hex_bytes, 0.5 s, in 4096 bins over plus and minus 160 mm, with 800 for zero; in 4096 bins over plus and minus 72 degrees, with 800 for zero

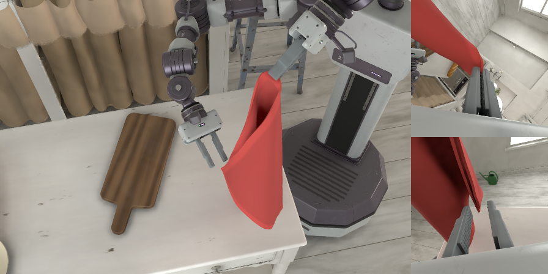R 25 1170 635, 45 34 -83, -88 0 -47, 28. L 117 760 597, -64 60 -47, -35 -78 -52, 2. Camera 2175, -1 85 52, 100 1 0

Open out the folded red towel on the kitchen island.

7FD80593D800800800B9E7F77FE7FD800800800FFF
